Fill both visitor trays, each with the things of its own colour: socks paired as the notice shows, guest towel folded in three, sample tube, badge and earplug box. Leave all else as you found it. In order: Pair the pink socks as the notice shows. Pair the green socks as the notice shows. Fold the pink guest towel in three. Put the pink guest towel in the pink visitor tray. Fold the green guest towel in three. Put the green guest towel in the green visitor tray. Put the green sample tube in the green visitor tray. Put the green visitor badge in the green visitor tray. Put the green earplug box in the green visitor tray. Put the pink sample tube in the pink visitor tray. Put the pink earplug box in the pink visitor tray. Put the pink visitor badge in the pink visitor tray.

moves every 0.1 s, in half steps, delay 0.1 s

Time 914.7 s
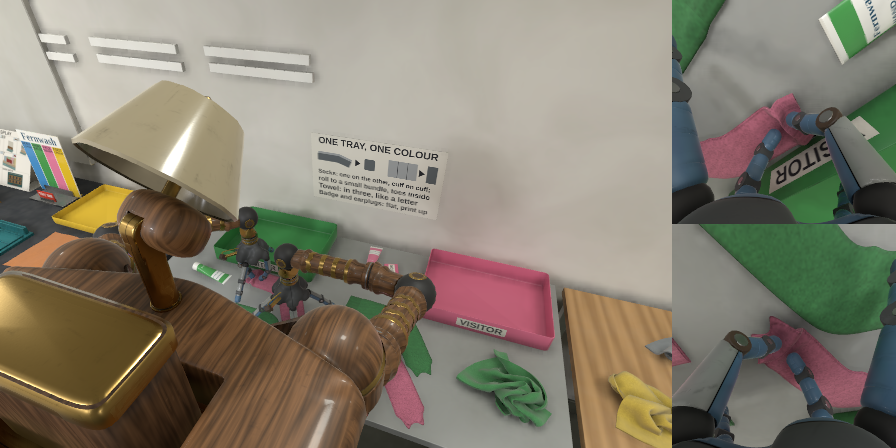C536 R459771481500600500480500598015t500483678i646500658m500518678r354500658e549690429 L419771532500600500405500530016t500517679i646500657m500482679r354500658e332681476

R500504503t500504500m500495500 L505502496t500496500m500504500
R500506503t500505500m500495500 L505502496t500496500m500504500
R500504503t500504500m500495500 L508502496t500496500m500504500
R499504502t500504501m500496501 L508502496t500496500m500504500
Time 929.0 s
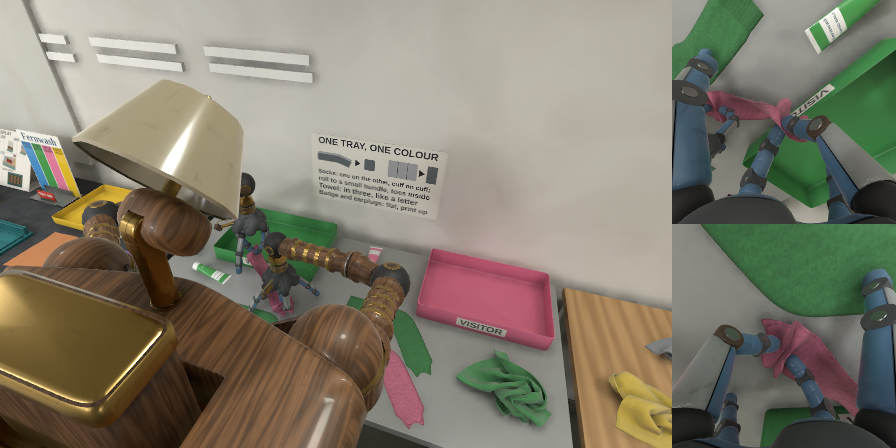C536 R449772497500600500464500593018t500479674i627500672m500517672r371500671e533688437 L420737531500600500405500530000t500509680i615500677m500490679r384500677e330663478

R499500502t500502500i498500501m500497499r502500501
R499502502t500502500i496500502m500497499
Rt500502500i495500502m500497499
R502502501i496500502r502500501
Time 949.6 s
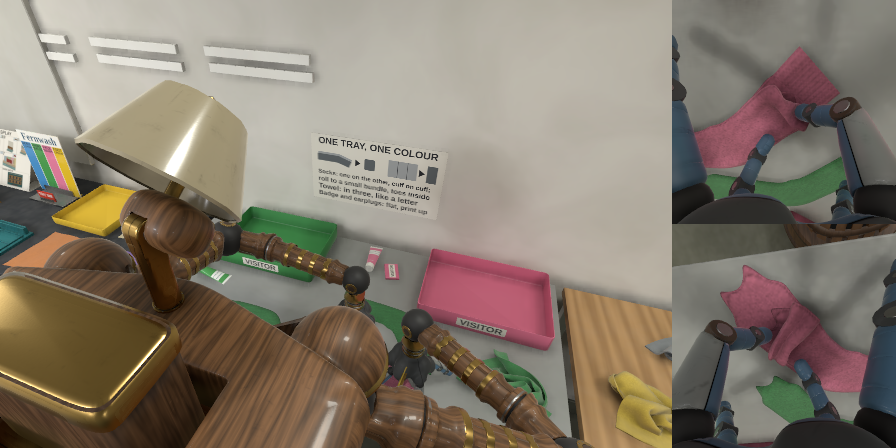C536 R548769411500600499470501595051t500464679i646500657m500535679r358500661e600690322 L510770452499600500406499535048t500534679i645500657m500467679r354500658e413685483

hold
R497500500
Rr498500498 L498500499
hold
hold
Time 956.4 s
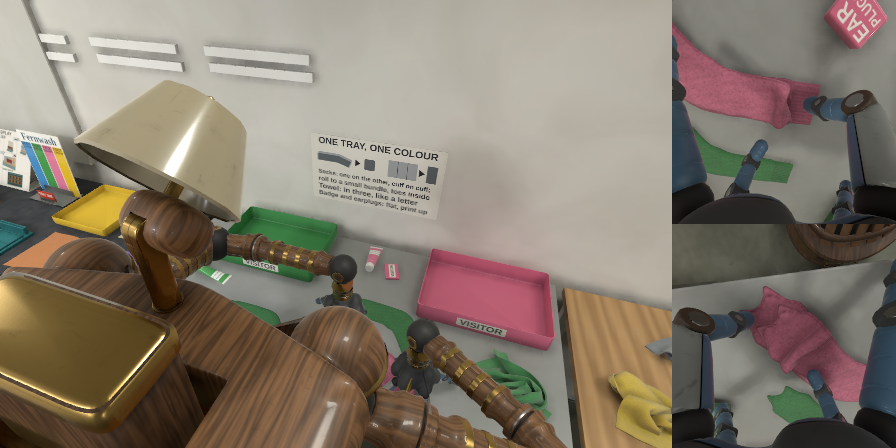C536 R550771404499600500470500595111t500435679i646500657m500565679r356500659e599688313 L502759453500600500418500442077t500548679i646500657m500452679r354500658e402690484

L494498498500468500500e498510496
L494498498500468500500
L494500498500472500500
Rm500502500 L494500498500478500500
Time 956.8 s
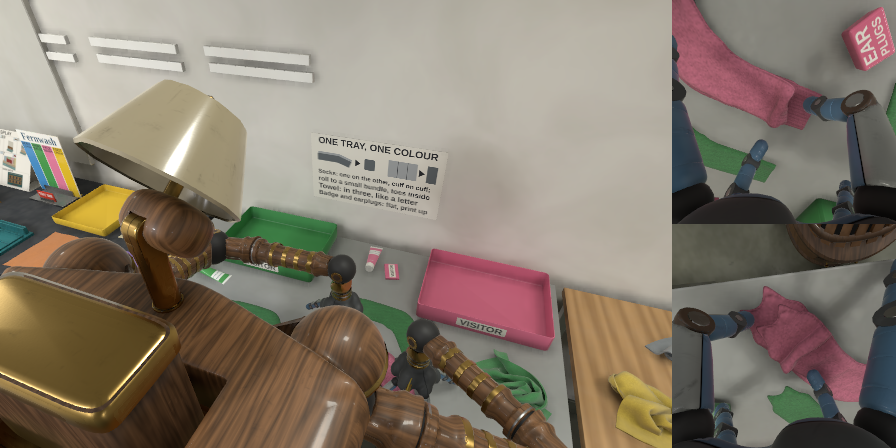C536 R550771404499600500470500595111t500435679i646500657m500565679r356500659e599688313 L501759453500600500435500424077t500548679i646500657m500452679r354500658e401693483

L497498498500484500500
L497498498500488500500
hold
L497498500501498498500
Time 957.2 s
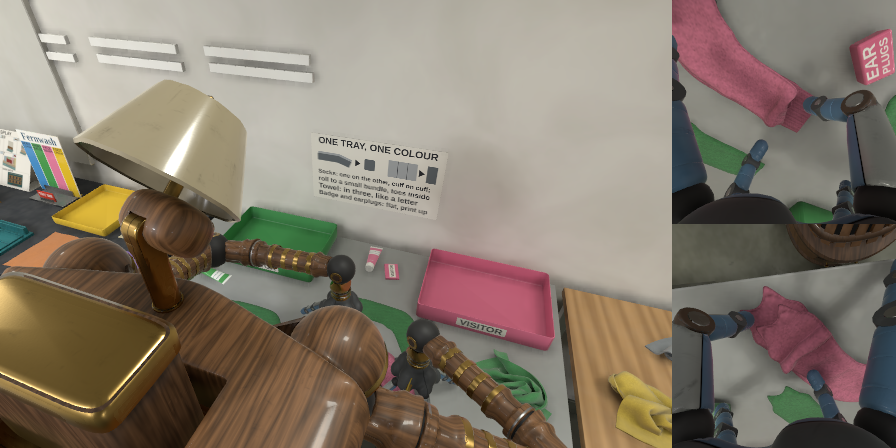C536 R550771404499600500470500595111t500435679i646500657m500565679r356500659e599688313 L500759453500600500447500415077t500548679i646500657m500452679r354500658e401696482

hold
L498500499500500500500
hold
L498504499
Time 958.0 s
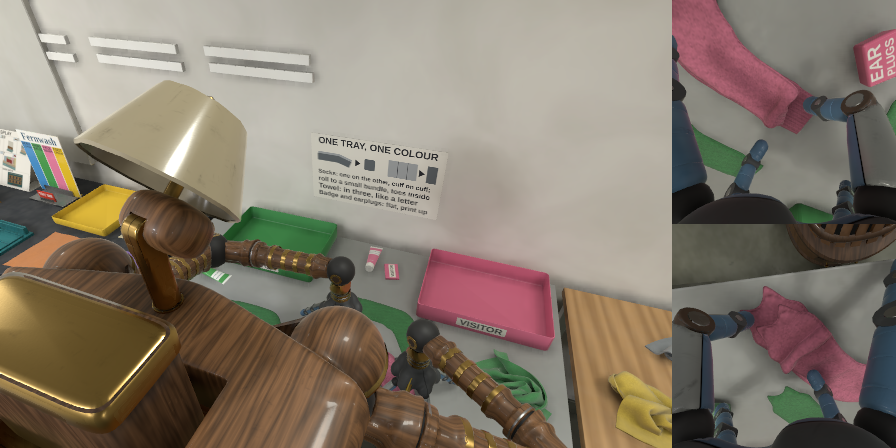C536 R550771404499600500470500595111t500435679i646500657m500565679r356500659e599688313 L500762453500600500448500415077t500548679i646500657m500452679r354500658e400696482

L497522500
L497522500
Rm500502501 L497522500
L497518500
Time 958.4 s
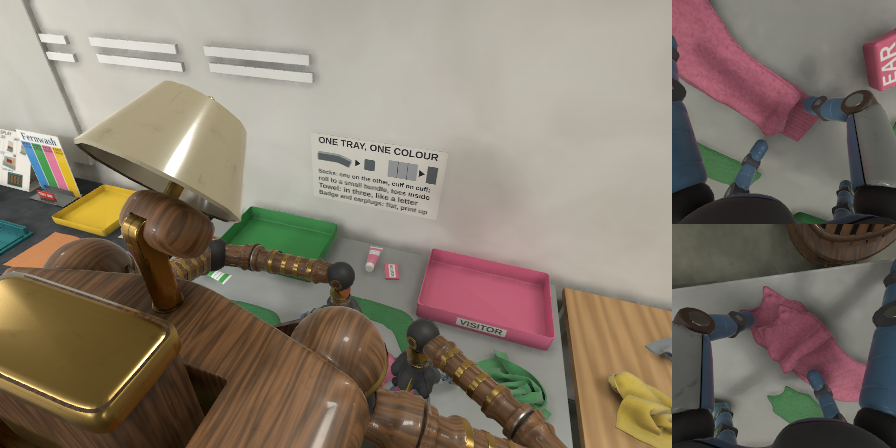C536 R550771404499600500470500595111t500435679i646500657m500565679r356500659e599688313 L500767453500600500448500415077t500548679i646500657m500452679r354500658e400699481

L497510500
hold
hold
hold
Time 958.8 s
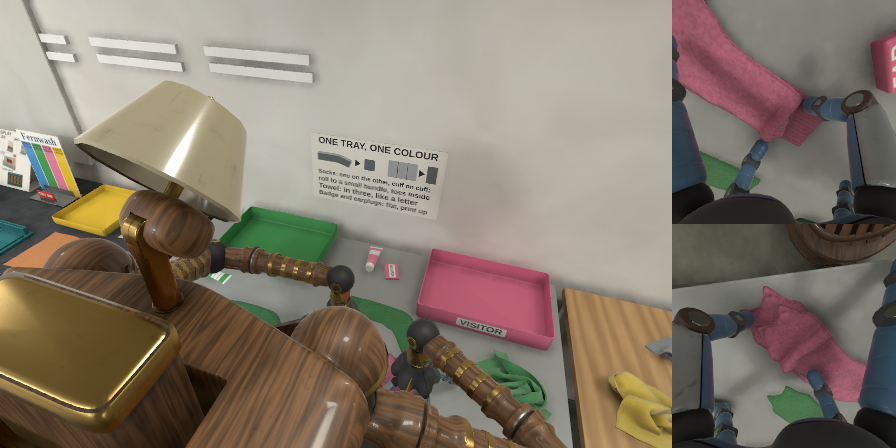C536 R550771404499600500470500595111t500435679i646500657m500565679r356500659e599688313 L500770453500600500448500415077t500548679i646500657m500452679r354500658e400700480

Lt500495500m500505500
hold
Lt500495500m500505500
Lt500495500m500505500
Lt500495500m500505500
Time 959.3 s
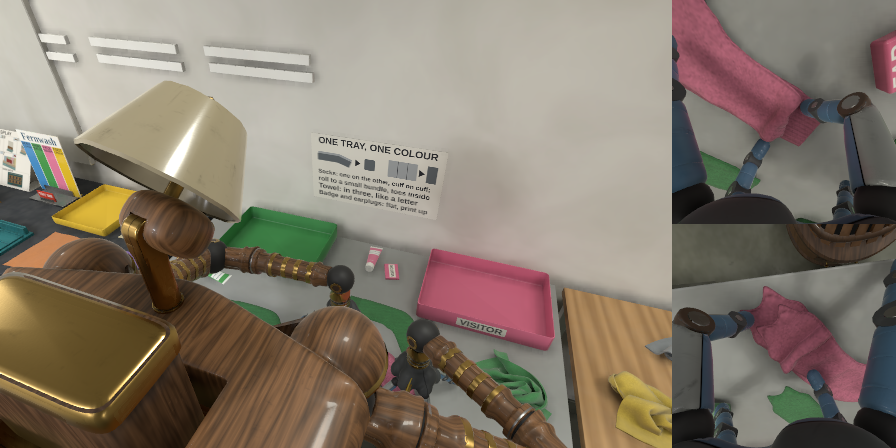C536 R550771404499600500470500595111t500435679i646500657m500565679r356500659e599688313 L500770453500600500448500415067t500543679i646500657m500456679r354500658e399700480

Lt500495500m500505500
Lt500495500m500505500
Lt500495500m500505500
Lt500495500m500505500
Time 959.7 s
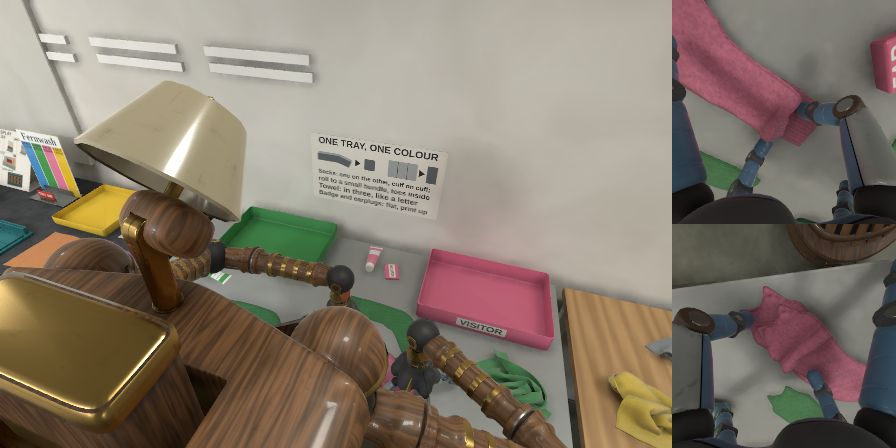C536 R550771404499600500470500595111t500435679i646500657m500565679r356500659e599688313 L500770453500600500448500415055t500537679i646500657m500462679r354500658e399700480

Lt500495500m500505500
Lt500495500m500505500
Lt500495500m500506500
Lt500495500m500506500
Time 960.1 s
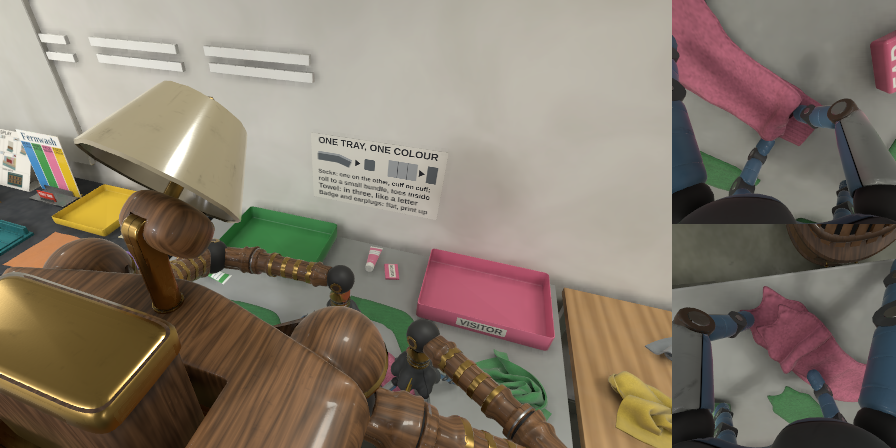C536 R550771404499600500470500595111t500435679i646500657m500565679r356500659e599688313 L500770453500600500448500415043t500531679i646500657m500468679r354500658e399700480

Lt500495500m500506500
Lt500495500m500506500
Lt500495500m500506500
Lt500495500m500506500
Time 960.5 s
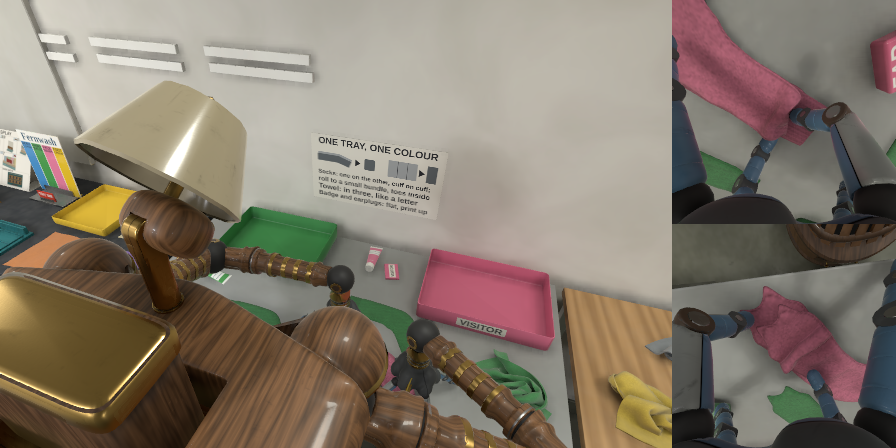C536 R550771404499600500470500595111t500435679i646500657m500565679r356500659e599688313 L500770453500600500448500415031t500524679i646500657m500474679r354500658e399700480

Lt500495500m500506499
Lt500495500m500506499
Rm500502500 Lt500495500m500506500
Lt500495500m500505500
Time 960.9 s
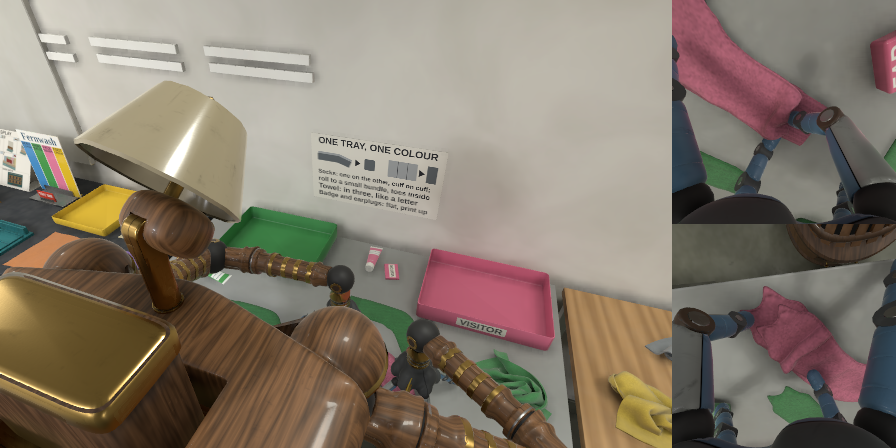C536 R550771404499600500470500595111t500435679i646500657m500565679r356500659e599688313 L500770453500600500448500415018t500518679i646500657m500481679r354500658e399700480

Lt500495500m500505500
Lt500495500m500506500
Lt500495500m500506500
Lt500495500m500506500
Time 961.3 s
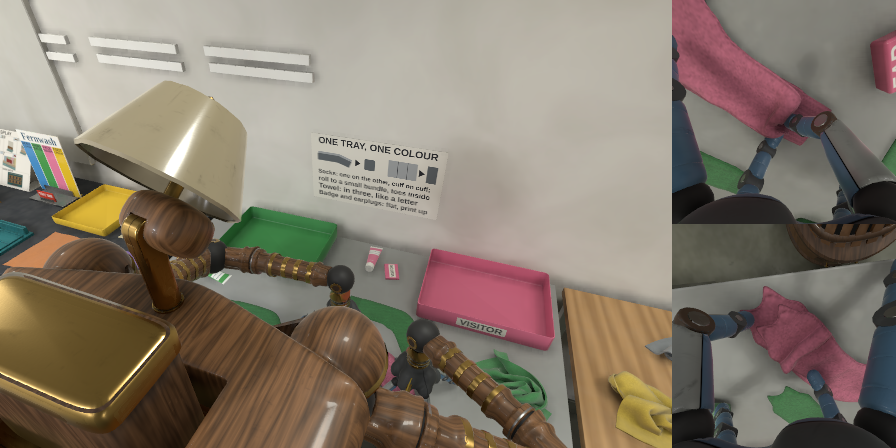C536 R550771404499600500470500595111t500435679i646500657m500565679r356500659e599688313 L500770453500600500448500415007t500512679i646500657m500486680r354500658e399700480

Lt500494500m500507499
Lt500494500m500508501
Lt500493500m500509500
Lt500491498m500510497
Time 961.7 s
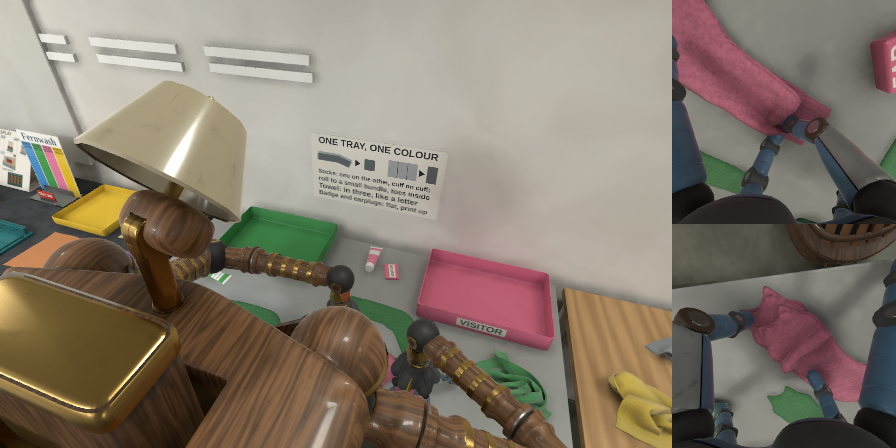C536 R550771404499600500470500595111t500435679i646500657m500565679r356500659e599688313 L500770453500600500448500415000t500510681i646500657m500490683r354500658e399700480

Lt500488493i498500502m500515493r502500502
Lt500483490i495500505m500521489r506500505
Rm500502501 Lt500481489i492500506m500523488r507500506
Li492500506r508500506
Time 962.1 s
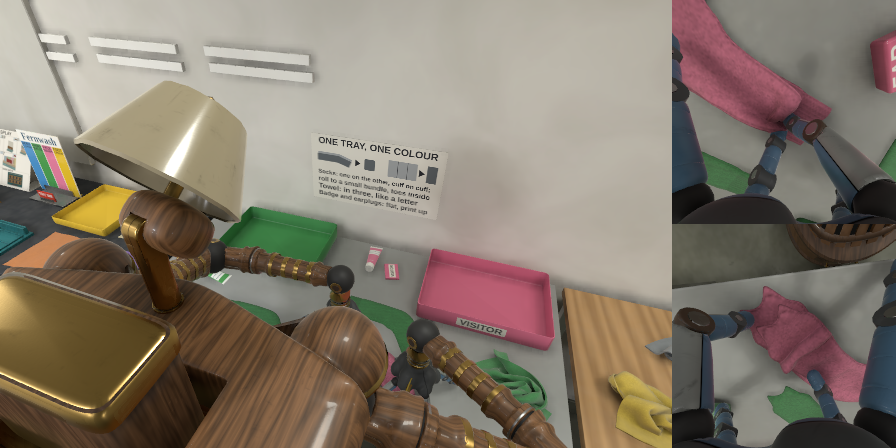C536 R550771404499600500470500595111t500435679i646500657m500565679r356500659e599688313 L500770454500600500448500415000t500512683i643500660m500493682r358500661e399700480

Li492500506r508500506
Li492500505r508500506
Li492500505r508500505
Li492500505r508500505
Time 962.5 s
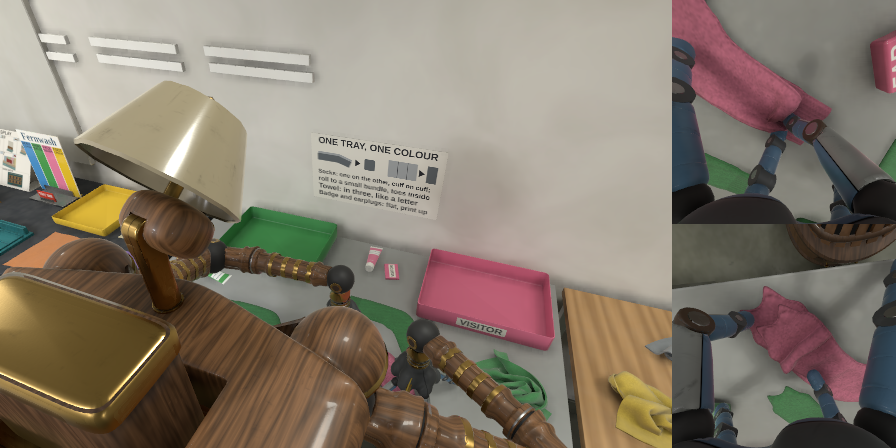C536 R550771404499600500470500595111t500435679i646500657m500565679r356500659e599688313 L500770453500600500448500415000t500512683i633500667m500493682r367500668e399700480

Li492500505r508500505
Li493500504r508500505
Li493500504r508500504
Li493500504r505500502
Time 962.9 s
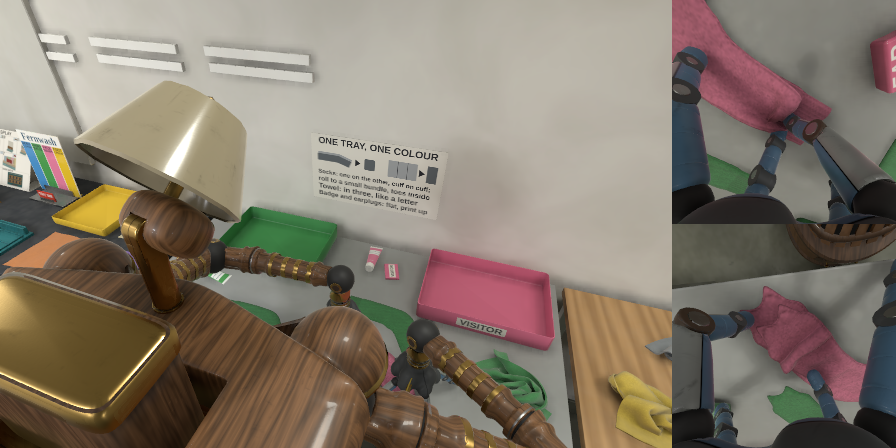C536 R550771404499600500470500595111t500435679i646500657m500565679r356500659e599688313 L500770453500600500448500415000t500512683i624500672m500493682r376500674e399700480

Li494500503r503500501
Li494500503r504500502
Lr504500502
hold
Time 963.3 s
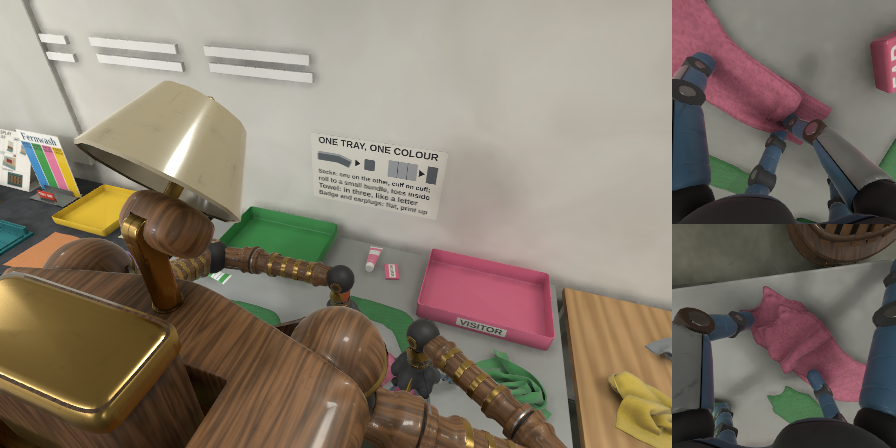C536 R550771404499600500470500595111t500435679i646500657m500565679r356500659e599688313 L500770453500600500448500415000t500512683i617500676m500493682r382500676e399700480

hold
hold
hold
hold
Rm500502500
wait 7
Rm500502501
hold
hold
hold
hold
hold
hold
L497496498
L496492499
L494490501
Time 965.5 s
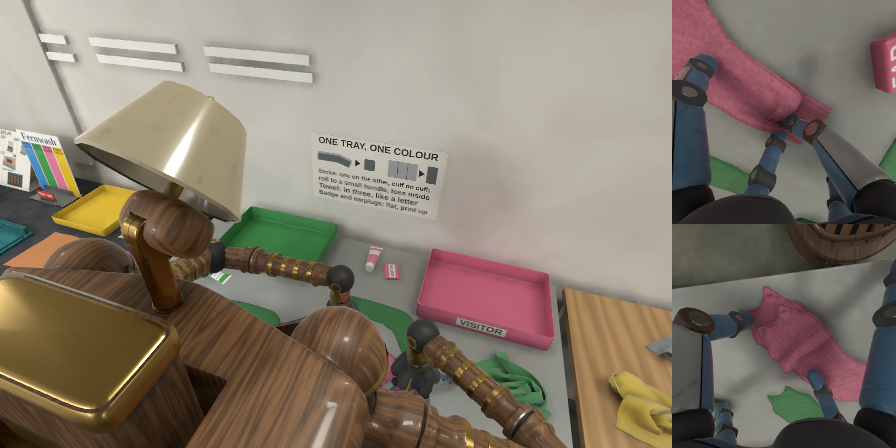C536 R550771404499600500470500595111t500435679i646500657m500565679r356500659e599688313 L500770453500600500448500415000t500512683i616500677m500493682r384500677e399700480

L494486501497500500500
L493486503
L489488505500500500500
L486492505
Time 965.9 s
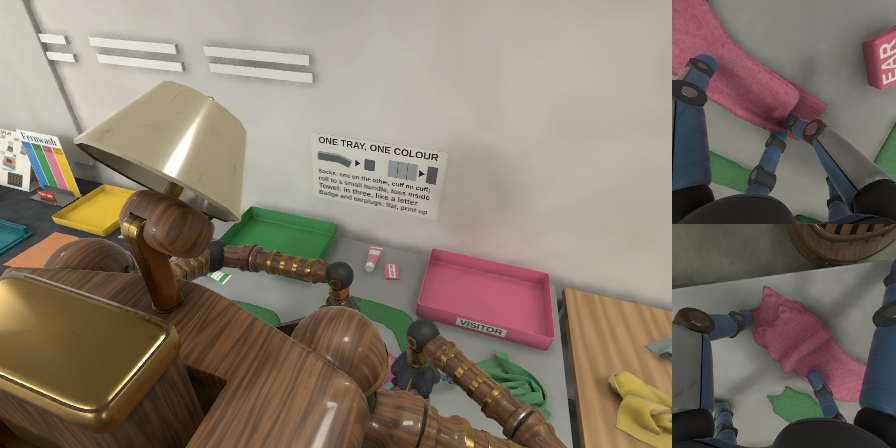C536 R550771404499600500470500595111t500435679i646500657m500565679r356500659e599688313 L499767454500600499448499415000t500512683i616500677m500493682r384500677e399699481

L484496505
L482500504e488494503
L481500506
L483500507
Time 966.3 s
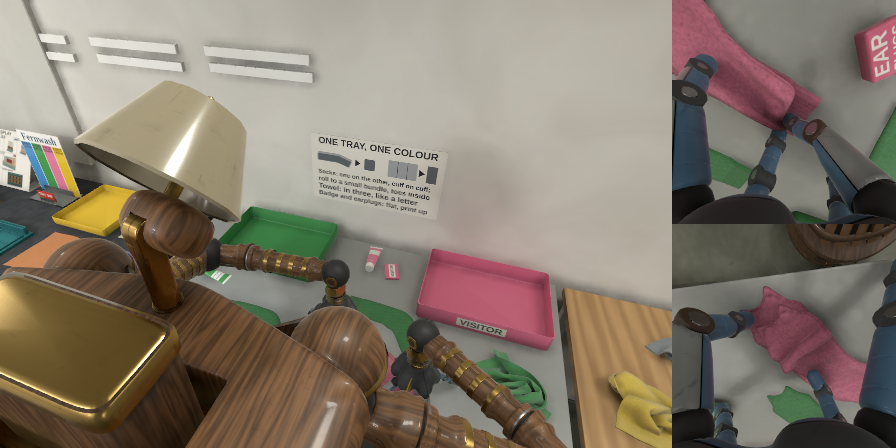C536 R550771404499600500470500595111t500435679i646500657m500565679r356500659e599688313 L496767455500600499447499415000t500512683i616500677m500493682r384500677e395698481

L484500505
L485500504
L486500505
L489500505
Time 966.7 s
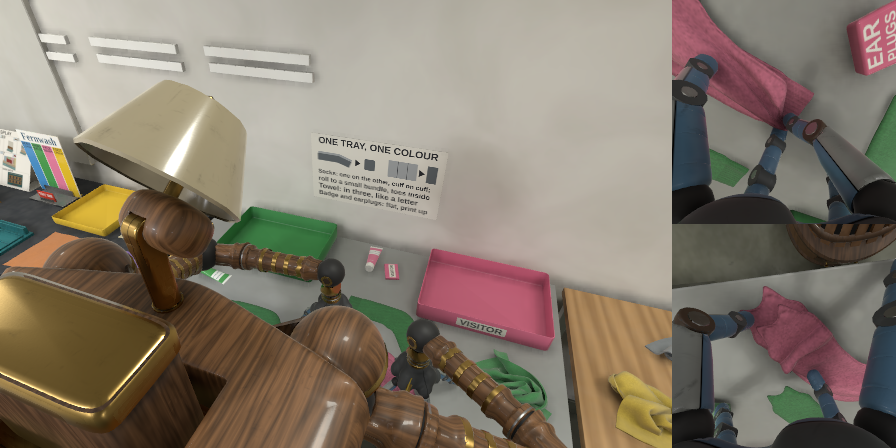C536 R550771404499600500470500595111t500435679i646500657m500566679r356500659e599688313 L493767457500600499448499415000t500512683i616500677m500493682r384500677e392698482

L492500501
Rm499501500
Rm499500500
hold
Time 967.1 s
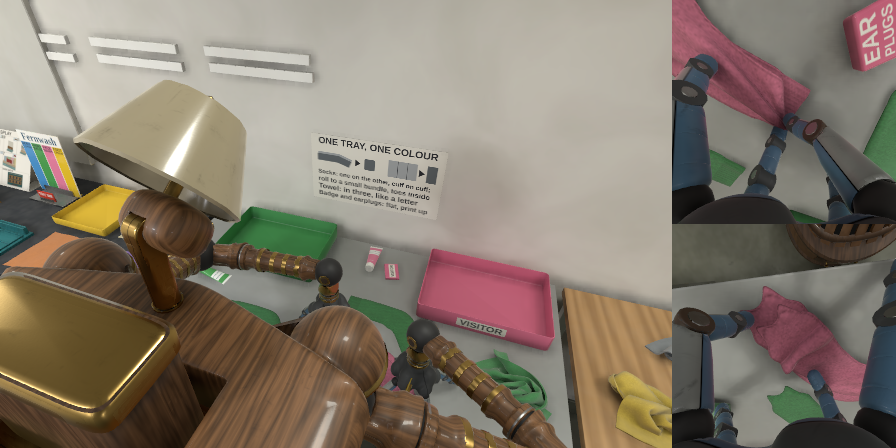C536 R550771404499600500470500595112t500435679i646500657m500566679r356500659e599688313 L492767457500600499447499415000t500512683i616500677m500493682r384500677e390699482

hold
hold
hold
Rm499499500
hold
hold
hold
Rm499499500
hold
hold
hold
Rm499498500
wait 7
Rm498498501
hold
hold
hold
Rm499498500
hold
hold
hold
Rm499498500
hold
hold
hold
hold
hold
hold
Rm499498499
hold
hold
hold
hold
hold
hold
Rm499497501
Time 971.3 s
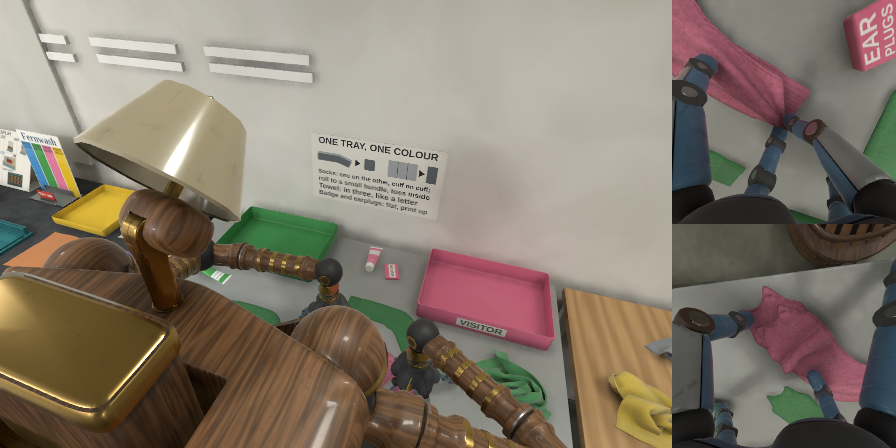C536 R550771404499600500470500595111t500435679i646500657m500565679r356500659e599688313 L492767457500600499448499415000t500512683i616500677m500493682r384500677e390699482

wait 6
Rm499498500
L497500500
L496502502
L496504502
L498506503
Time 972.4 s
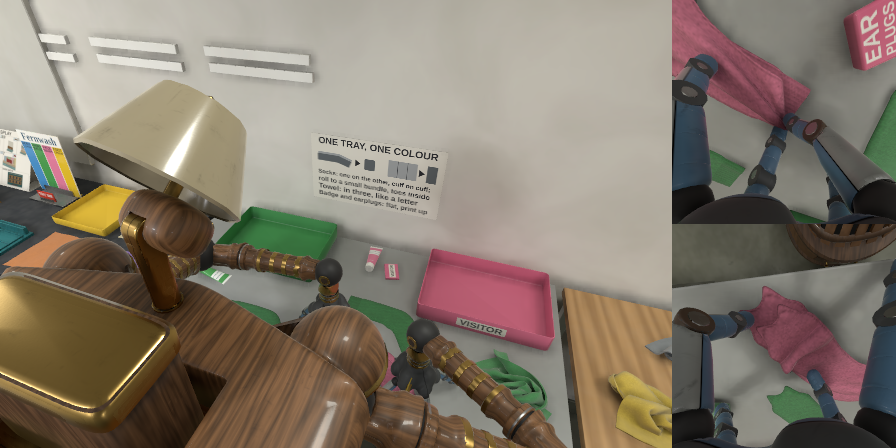C536 R550771404499600500470500595111t500435679i646500657m500565679r356500659e599688313 L492768458500600499447499415000t500512683i616500677m500493682r384500677e390699482

hold
L497502500
hold
hold
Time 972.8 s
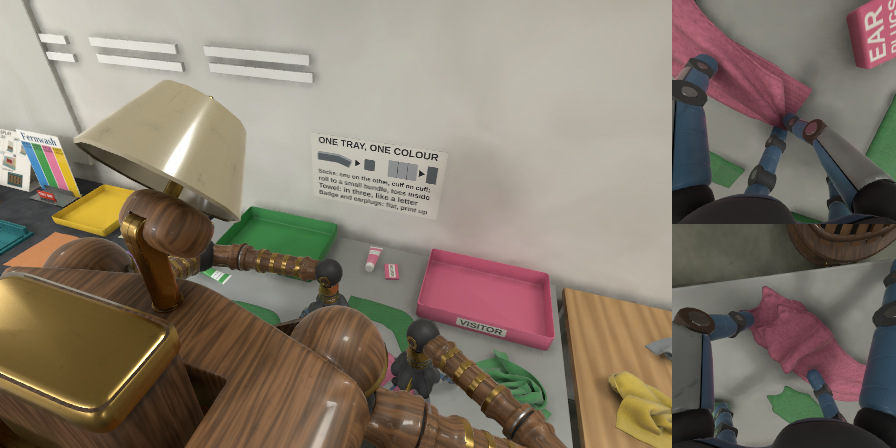C536 R550771404499600500470500595111t500435679i646500657m500565679r356500659e599688313 L492769458500600499447499415000t500512683i616500677m500493682r384500677e390699482

hold
Lt500486492i506500498m500515492r495500497
Lt500503497i516500491m500496498r483500491
Lt500515497i525500485m500480497r483500490
Rm499498499 Lt500518498i521500486m500476497r479500487
Lt500519499i515500488m500470500r485500489
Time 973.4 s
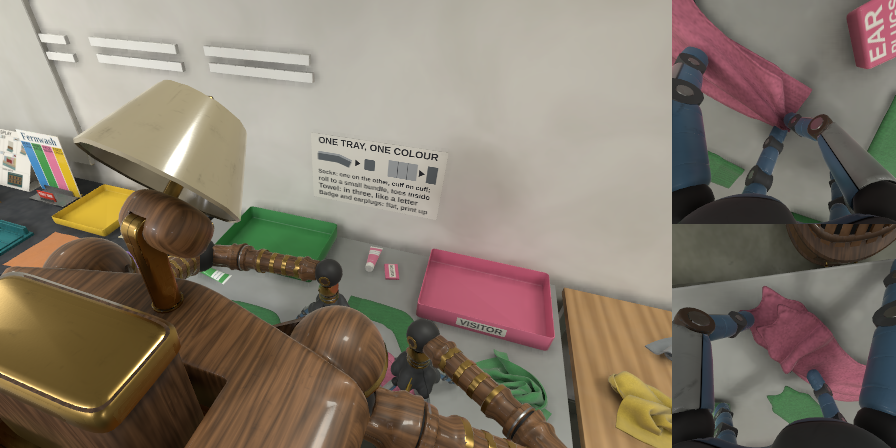C536 R550771404499600500470500595110t500435679i646500657m500565679r356500659e599688313 L492769458500600499448499415004t500515681i629500670m500492681r371500671e390699482

Lt500507498i508500493m500487499r487500490
Lm500496500
Rm500500501 Lt500498499
Rm500501501 Lm500502500
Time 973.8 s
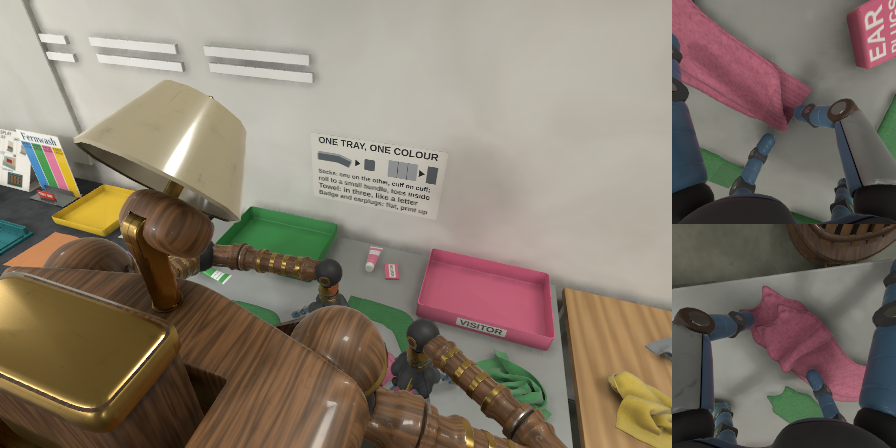C536 R550771404499600500470500595109t500435679i646500657m500564678r356500659e599688313 L492769458500600499448499415043t500531679i645500658m500468679r356500659e390699482

hold
hold
hold
Rm501501501
Rm501502501
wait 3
R498494499t500505500m500496500r498500498 L498492499
R498484499t500510500m500490500 L498484499503500500500
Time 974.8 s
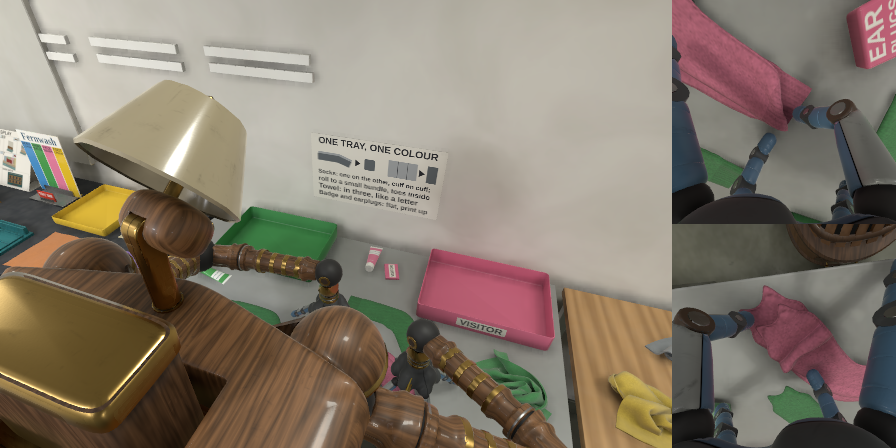C536 R550771404499600500470500595110t500435679i646500657m500564679r356500659e599688313 L492769458500600499448499415040t500530679i646500657m500470679r355500658e390699482

R496474499t500512500m500488500 L498474499
R496466499t500512500m500488500 L498466499
R498464499t500512500m500488500 L498464499e503480510
R498462499t500507498i499500501m500489497r499500499 L497466498e506478509
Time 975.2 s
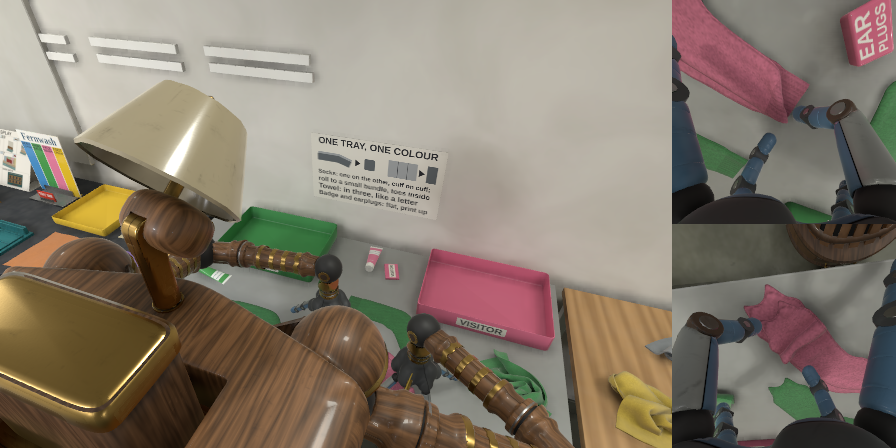C536 R550765404500600499470500595084t500448679i646500657m500552679r357500660e600686313 L492762458500600501448501415040t500530679i646500657m500470679r355500658e390697482

R497462500501500498500t500501500i499500500m500498500r497500498 L497464498
R497464500t500502499m500497499 L498464499
R498464499t500512497i498500502m500485496r500500499 L498464499
R497464498t500501501i503500497m500499501r498500498 L498466499
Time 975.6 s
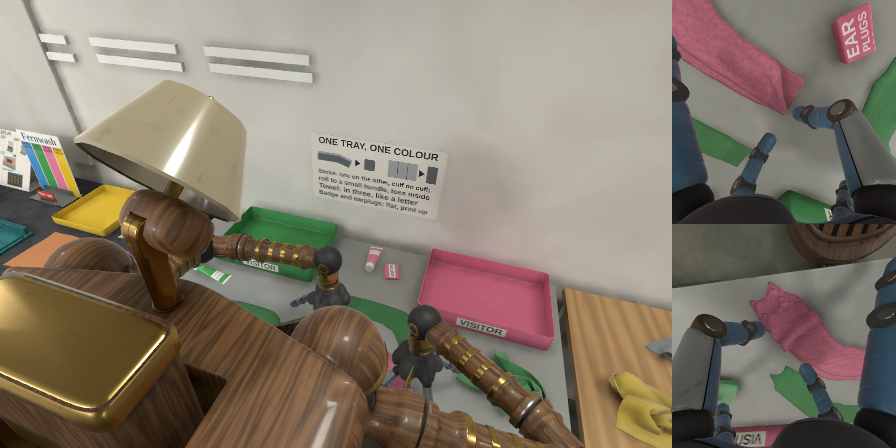C536 R550757404500600500470500595072t500454678i642500661m500546678r355500659e601682314 L492755458500600501447501415040t500530679i646500657m500470679r355500658e391693484

R498472499t500503500i504500496m500494499r499500500 L498474499
R497484500t500495502i505500496m500507503r498500499 L497484498
R497492500i503500497
Ri505500496
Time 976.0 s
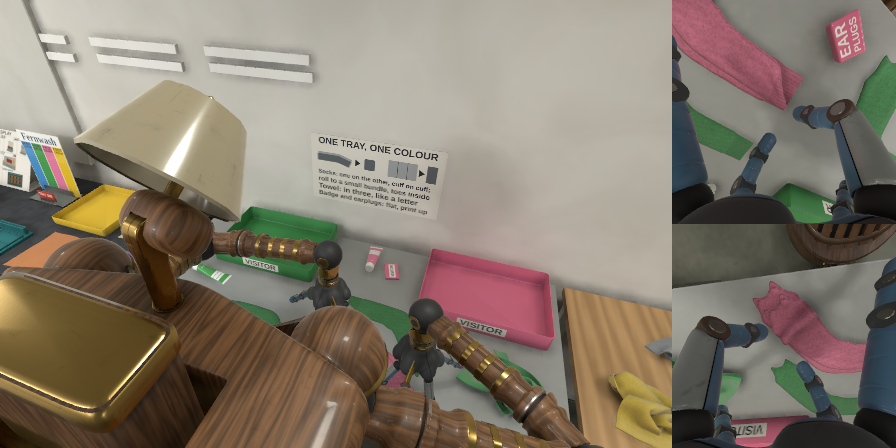C536 R550752404500600500470500595064t500457678i643500660m500541678r354500658e602679314 L492750458500600501448500415040t500530679i646500657m500470679r355500658e392691485

Ri502500498
hold
R497500498t500502500m500497500
R496504495t500508500m500491500
R496508492t500511500m500488500
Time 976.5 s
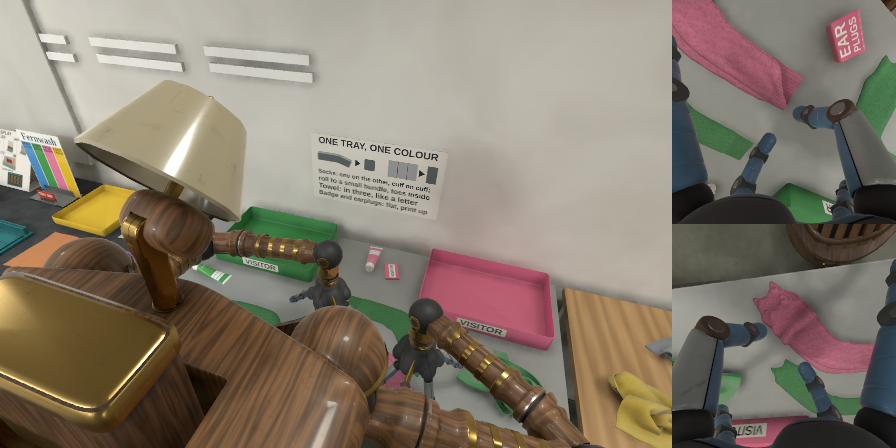C536 R550752404500600500470500595066t500457679i646500658m500543679r354500658e602679314 L492750458500600501448500415040t500530679i646500657m500470679r355500658e392691485

R494512488502500501500t500502500m500498499
R493516485503498500500t500507497i497500502m500488495r502500501
R493520483503498500500t500502500i501500500m500497500r500500499 L498498499
R491520481504498501500r499500499
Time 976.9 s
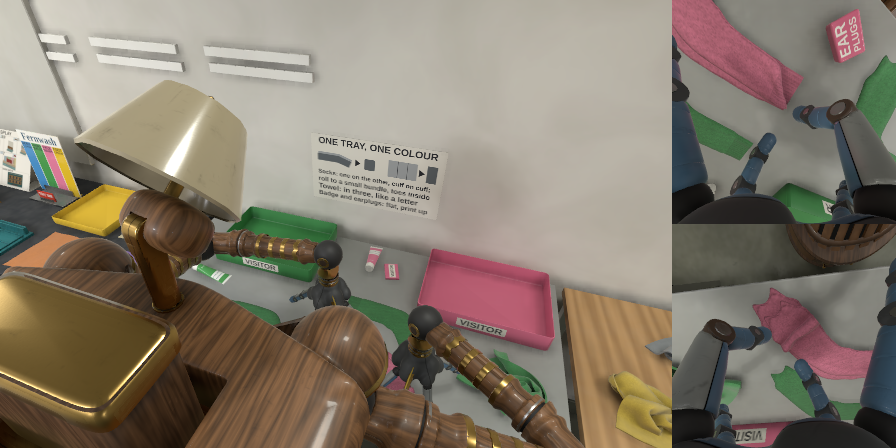C536 R549755401500600501469499595047t500465677i644500659m500533677r356500659e601681311 L492750458500600501448500415040t500530679i646500657m500470679r355500658e392691485

R492522480t500501502
R494522481502498501500t500505498i499500501m500491497r501500501
R491522481502498501500t500515493i494500505m500477489r507500506
R493522483t500501500i501500500m500501500r501500500
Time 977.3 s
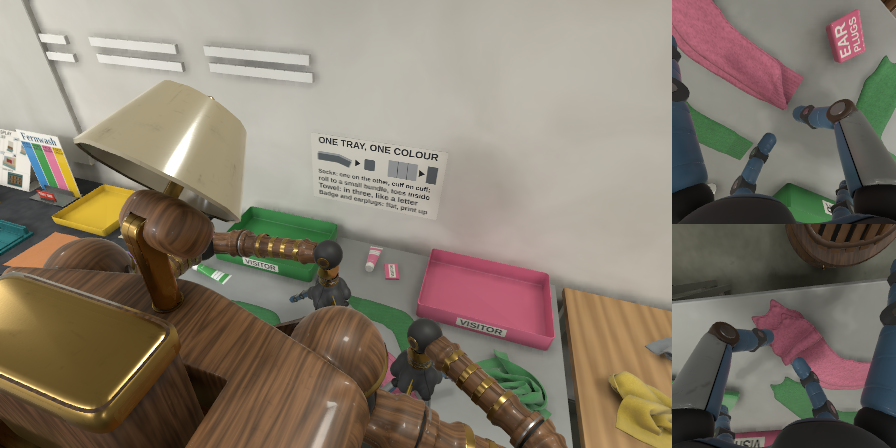C536 R548761398499600503468497595039t500469678i645500658m500528677r355500658e599683305 L492750458500600501448500415040t500530679i646500657m500470679r355500658e392691485

R495524486503500500500r498500498
R494526491t500492504
R496524495502498501500i501500499
R497520498
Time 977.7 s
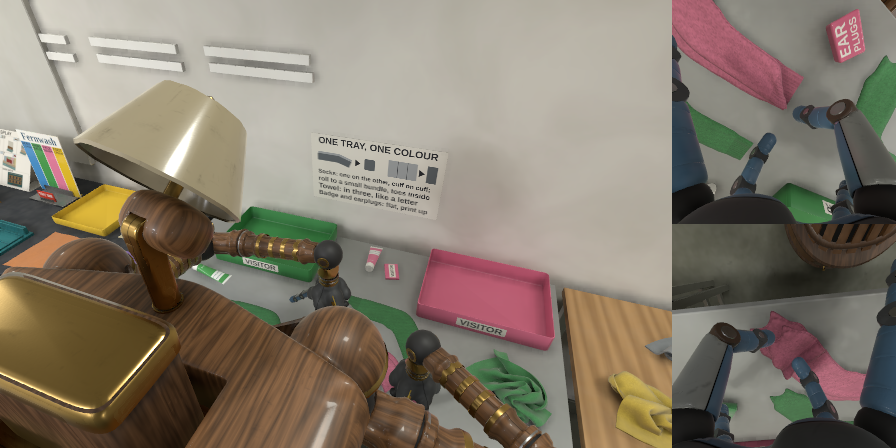C536 R547767395499600504467495594041t500469678i646500657m500531678r355500658e596686301 L492750458500600501448500415040t500530679i646500657m500470679r355500658e392691485

R498514499
R498510499
hold
hold
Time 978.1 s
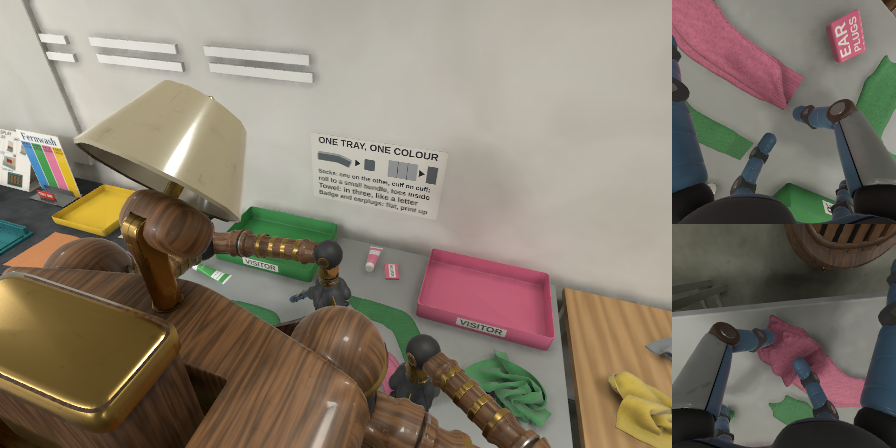C536 R547770395498600505467495594043t500469678i646500657m500531678r354500657e595688300 L492750458500600501448500415040t500530679i646500657m500470679r355500658e392691485

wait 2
R498502499
hold
R498502499
R498502499
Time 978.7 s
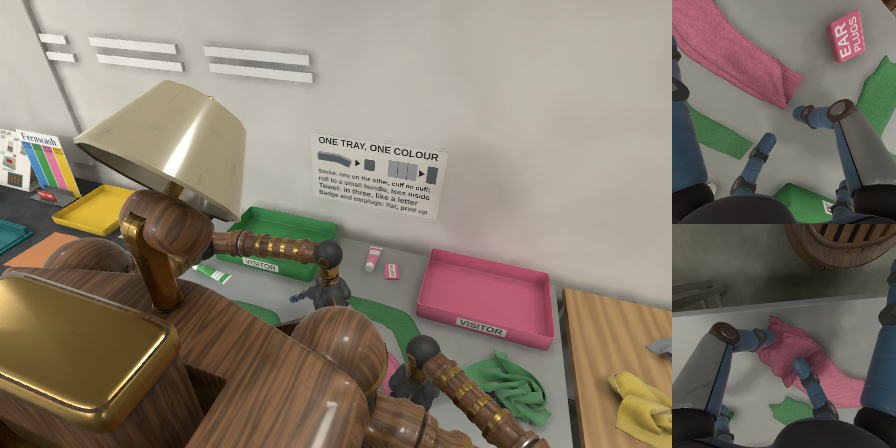C536 R547770395498600505467495594043t500469678i646500657m500532678r354500657e595688300 L492750458500600501448500415040t500530679i646500657m500470679r355500658e392691485

R496504499
hold
Rt500499501
R498500499
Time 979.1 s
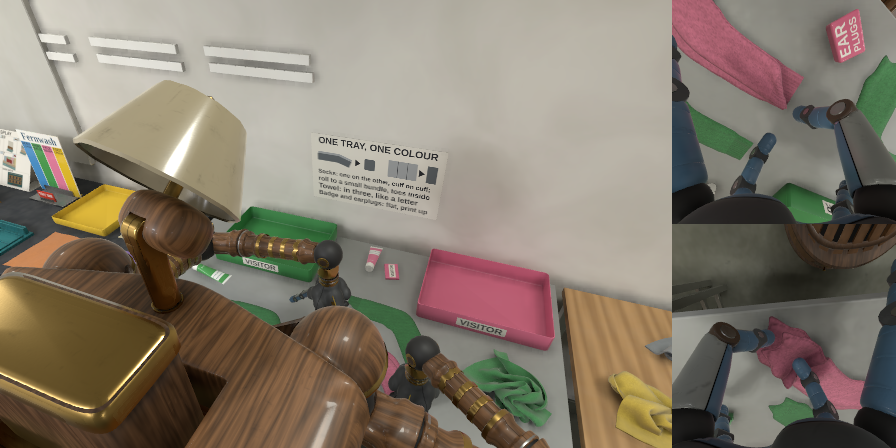C536 R547771395498600505467495594042t500469678i646500657m500531678r354500657e595688300 L492750458500600501448500415040t500530679i646500657m500470679r355500658e392691485

R498502499m500501501
Rt500498501
hold
hold
hold
Rt500497502
Rm500501501
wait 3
Rt500504500m500495500
R497502500t500505500
R496502502t500505500m500494500
R496500502t500505500m500494500
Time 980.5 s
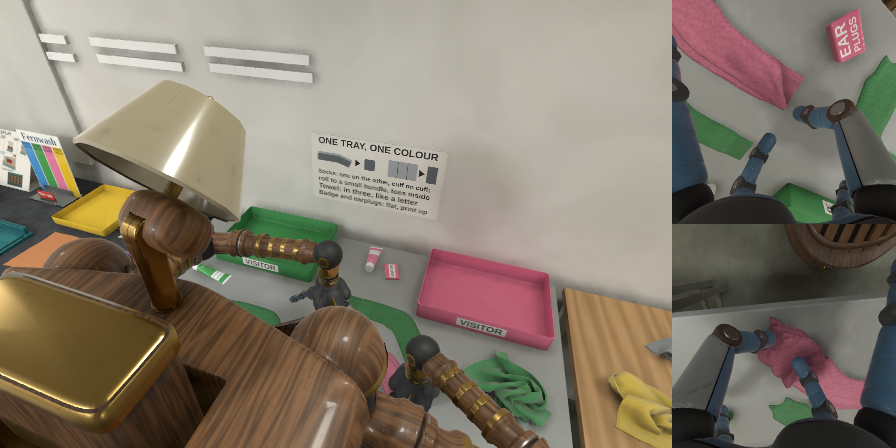C536 R547771395498600504467495594036t500472679i646500657m500529679r354500657e595688300 L492750458500600501448500415040t500530679i646500657m500470679r355500658e392691485

R496500502t500504500m500495500
R496500502t500505500m500494500
R496500502t500505500m500494500
R496502502t500504500m500495500
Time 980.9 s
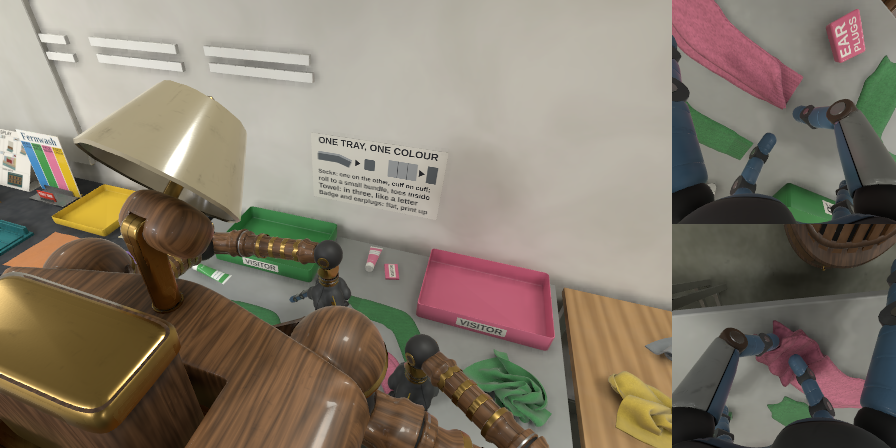C536 R547771396498600505467495594025t500478679i646500657m500523679r354500657e595689301 L492750458500600501448500415040t500530679i646500657m500470679r355500658e392691485

R498502503t500505500m500494500
Rt500505500m500495500
R497500500t500505500m500495500
R496500502t500505500m500495500
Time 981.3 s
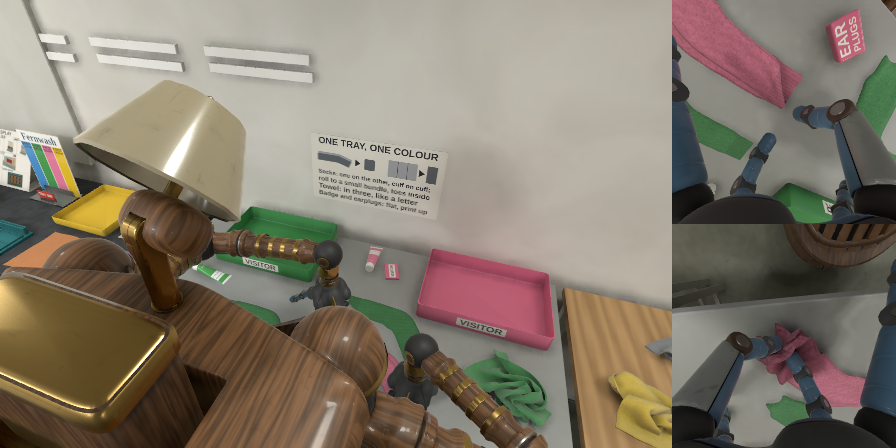C536 R547771397498600505467495594012t500484679i646500657m500516679r354500657e596689302 L492750458500600501448500415040t500530679i646500657m500470679r355500658e392691485

Rt500505500m500495500
R498502503t500505500m500495500
R498502503t500506500m500495500
R498502503t500504499m500499499
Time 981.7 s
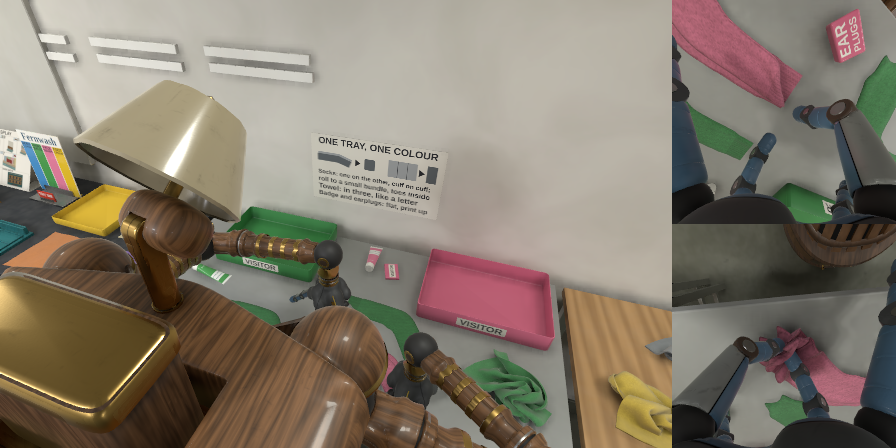C536 R546771398498600505467495594003t500488680i646500657m500511679r354500657e596689303 L492750458500600501448500415040t500530679i646500657m500470679r355500658e392691485

Rt500508496i498500502m500490495r502500502
R497502500t500514491i493500506m500482489r505500505
Rt500518489m500476485r508500506
Ri492500506r508500506
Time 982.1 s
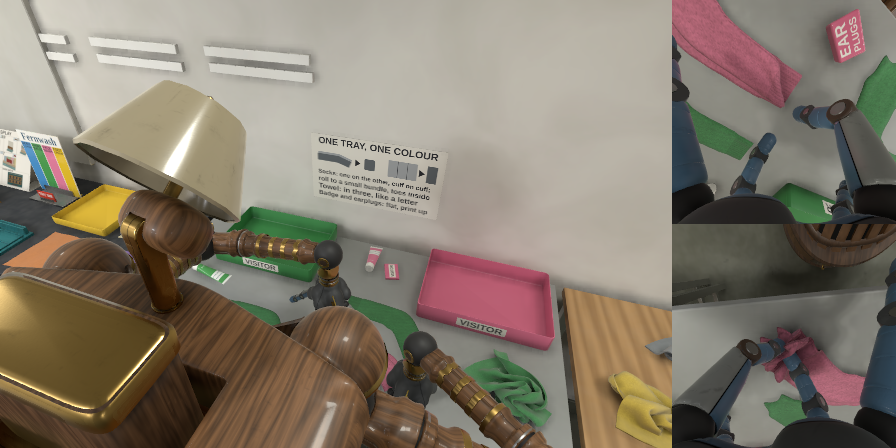C536 R546771398498600505467495594001t500490680i644500659m500510679r355500659e596690303 L492750458500600501447500415040t500530679i646500657m500470679r355500658e392691485

Ri492500506r508500506
R498502499i492500506r508500506
Ri492500505r508500505
Ri492500505r508500505
